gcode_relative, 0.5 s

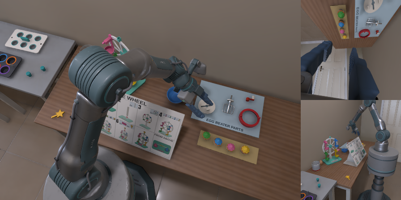R 490 -341 287, 3 -69 -72, 95 -21 24, 51. Base. Camera 41 -287 1161, 39 19 -90, 37 -93 -3

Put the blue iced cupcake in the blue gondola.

G91 G1 X-17.7 Y-77.8 Z-81.1 A5.1 B1.5 C-13.2 S50.7
